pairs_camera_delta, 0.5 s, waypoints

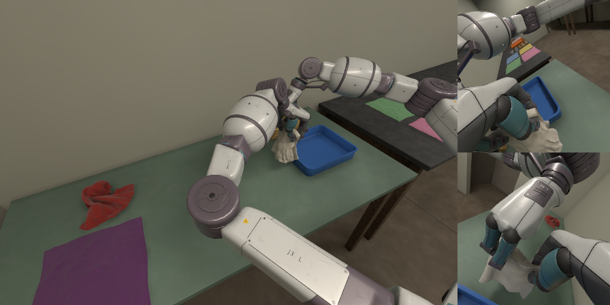R 238 -120 970, 5 76 65, -91 31 -29, 0, tips 21 50 152, 28 69 155, 5 66 152. L 270 -62 898, 5 76 65, -90 31 -29, 0, tips 23 -50 152, 31 -70 154, 6 -70 153. Base. Camera 773, -5 -76 -65

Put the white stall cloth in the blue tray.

R: position x=+86 y=-34 z=+29 thumb thumb_x=+2 thumb_y=+20 thumb_z=-8 index index_x=+0 index_y=-17 index_z=-7 middle middle_x=+0 middle_y=-4 middle_z=-2 | L: position x=+86 y=-34 z=+30 thumb thumb_x=+2 thumb_y=-18 thumb_z=-7 index index_x=-1 index_y=+13 index_z=-5 middle middle_x=+1 middle_y=+6 middle_z=-2 | base forward=+0 left=+0 turn_left=+0.0
